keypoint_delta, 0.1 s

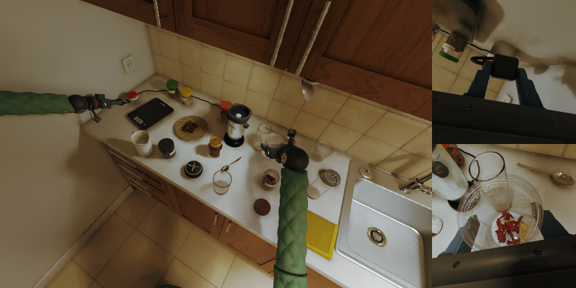R 291 690 522, -6 64 76, 100 0 7, 82. L -515 763 850, 50 51 70, -86 27 42, 39. Base. Camera 832, 4 80 60, 100 -5 0

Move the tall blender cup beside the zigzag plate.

R457484503499501493479501503 L511498498518478504498468517 B500500500
